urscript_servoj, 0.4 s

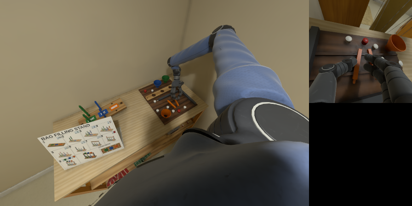R joints 90 51 -136 72 -78 43 12, 568 -581 74, -59 31 -75, 14 95 28, 18, tips 0 -21 176, 15 19 178, -15 20 178. Torso joints 921. Base. Head -31 53. Camera 121 -49 868, 51 -31 -80, -52 -85 0
servoj([1.5704, 0.8975, -2.3794, 1.2571, -1.3578, 0.7547, 0.2129])
rq_move(225)
set_thumb([0.000, -0.021, 0.176])
set_index([0.015, 0.019, 0.178])
set_middle([-0.015, 0.020, 0.178])
set_torso([0.921])
set_base([0.000, 0.000, 0.0000])
set_head([-0.5484, 0.9227])

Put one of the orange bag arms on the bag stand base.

servoj([1.5408, 0.8887, -2.3677, 1.2461, -1.3326, 0.7304, 0.2388])
rq_move(226)
set_index([0.015, 0.020, 0.179])
set_base([0.000, 0.000, 0.0003])
